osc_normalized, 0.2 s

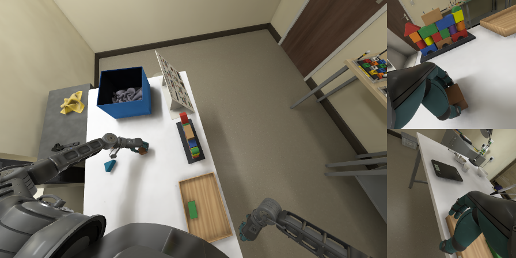R 87 -301 113, 1 0 -100, -98 17 -1, 60, tips 15 9 125, 23 84 125, 6 85 125, -10 40 65. L 287 403 35, -14 -13 -98, -64 77 -1, 36, tips 16 -21 124, 23 -72 125, 6 -72 125, -10 -40 62. Base. Head 17 69. Camera 213 16 902, 35 11 -93, 30 -95 0

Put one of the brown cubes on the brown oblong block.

[0.000, 0.000, 0.000, 0.000, 0.000, 0.000, -0.26, 0.000, 0.000, 0.000, 0.000, 0.000, 0.000, 0.000, 0.000, 0.000, 0.000, 0.000, 0.000, 0.030, -0.065, 0.152, 0.000, 0.000, 0.000, 0.55, -0.011, 0.039, 0.031, 0.001, -0.013, 0.006, 0.004, -0.013, 0.012, 0.000, 0.000, -0.006, 0.000, 0.000, 0.000, 0.000, 0.000]
